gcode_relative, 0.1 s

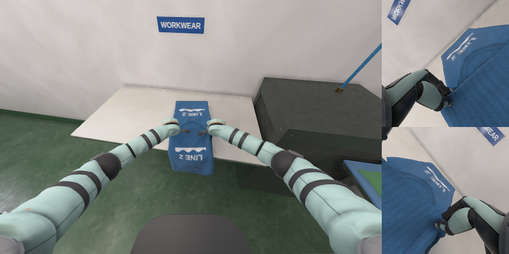R 609 -111 99, 14 -1 -99, 99 -1 14, 0, tips 19 31 105, 18 44 106, 4 40 104. L 611 97 100, 14 2 -99, -98 -16 -14, 0, tips 7 -29 104, 18 -38 104, 2 -44 108. Base. Head 0 45. Camera 90 0 688, 69 0 -73, 0 -100 0

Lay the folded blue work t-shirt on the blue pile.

M100 (base) 4.8 0.0 0.0
